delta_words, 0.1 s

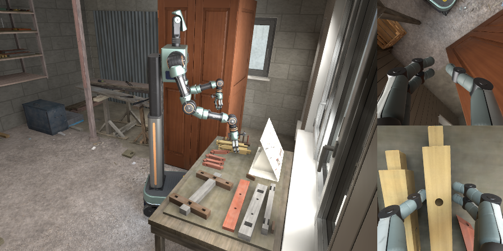R 384 874 1588, 25 97 -7, -28 0 -96, 42, tips 0 -30 145, 12 29 147, -12 29 147. L 291 745 2139, 0 100 0, -45 0 89, 19, tips 0 18 146, 12 -18 147, -12 -17 147. Base. Camera 915, 1 40 92, 100 -3 0

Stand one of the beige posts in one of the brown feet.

R right 1 up 1 away 2 close 9t500505500i500495500m500495500 L right 0 close 1t500500499i500500500m500500500 B500500500
